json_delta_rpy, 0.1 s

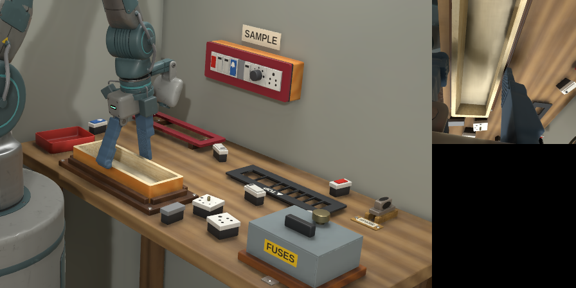R 380 249 54, 15 6 -99, 91 39 16, 90. Camera -10 -1122 581, 35 88 -33, 93 -35 7

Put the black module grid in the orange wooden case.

{"arm": {"position": {"x": 3.1, "y": -3.3, "z": 11.6}, "rotation": {"roll": -0.2, "pitch": 0.3, "yaw": 3.3}}}
